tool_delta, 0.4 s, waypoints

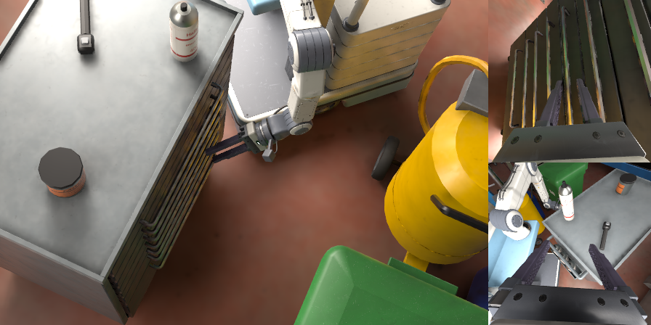R -194 1464 1191, 37 67 -64, -92 17 -35, 80. L 50 1932 704, -86 44 -26, -50 -84 22, 28. Camera 1999, 6 94 33, 100 -7 0

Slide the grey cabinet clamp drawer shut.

R500500500 L501503475500500501500
